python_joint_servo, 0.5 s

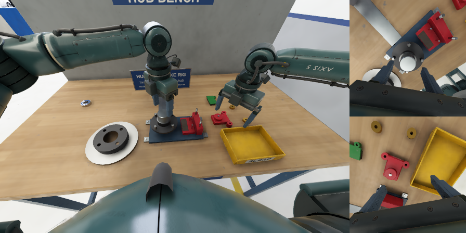R joints 111 59 -108 116 -80 86 109, 406 -253 92, 0 0 -100, -81 -58 0, 110. L joints 103 16 -91 94 103 -92 24, 429 8 132, 0 0 -100, -81 -59 0, 68. Torso joints 343. Base. Head -5 46. Camera 109 -7 412, 69 -6 -72, -9 -100 0
right.servo_j([1.945, 1.033, -1.881, 2.020, -1.397, 1.499, 1.900])
right.gripper.move(0.110)
left.servo_j([1.793, 0.283, -1.582, 1.635, 1.789, -1.611, 0.413])
left.gripper.move(0.068)
torso.move(0.343)
base.move(0.000, 0.000, 0.000)
head.move(-0.089, 0.803)

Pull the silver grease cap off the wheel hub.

right.servo_j([1.944, 1.033, -1.882, 2.021, -1.399, 1.497, 1.901])
left.servo_j([1.745, 0.288, -1.635, 1.664, 1.738, -1.545, 0.427])
left.gripper.move(0.057)
torso.move(0.344)
